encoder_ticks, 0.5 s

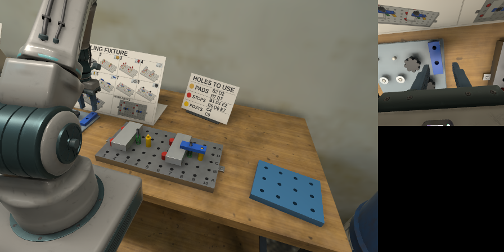R joints -11 46 28 104 -33 38 -122, 494 266 81, 0 0 -100, 0 -100 0, 46. Torso joints 591. Base. Camera -131 -283 552, 80 15 -58, 25 -96 9
1926,2571,2362,3234,1676,2479,656,46,591,0,0,2048

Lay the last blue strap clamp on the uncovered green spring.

1907,2609,2352,3215,1655,2458,657,46,591,0,0,2048
